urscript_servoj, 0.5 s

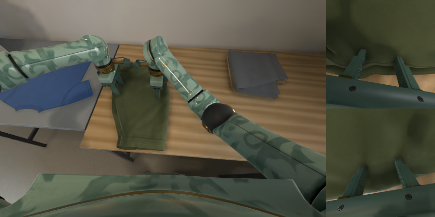R joints 57 -12 -40 67 147 140 83, 532 32 797, 0 0 -100, 100 -4 0, 54. L joints 86 42 -90 89 109 -90 -19, 543 222 798, 0 -8 -100, -100 5 0, 55. Torso joints 253. Base. Camera 168 2 1270, 49 1 -87, 2 -100 0
servoj([0.9970, -0.2165, -0.6919, 1.1643, 2.5733, 2.4397, 1.4435]) # right
rq_move(130) # right
servoj([1.4977, 0.7359, -1.5707, 1.5548, 1.8947, -1.5781, -0.3267]) # left
rq_move(127) # left
set_torso([0.253])
set_base([0.000, 0.000, 0.0000])

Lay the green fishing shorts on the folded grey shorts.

servoj([0.9924, -0.2234, -0.6835, 1.1511, 2.5717, 2.4228, 1.4462]) # right
rq_move(139) # right
servoj([1.4881, 0.7315, -1.5704, 1.5453, 1.8851, -1.5692, -0.3338]) # left
rq_move(139) # left
set_base([0.000, 0.000, -0.0001])
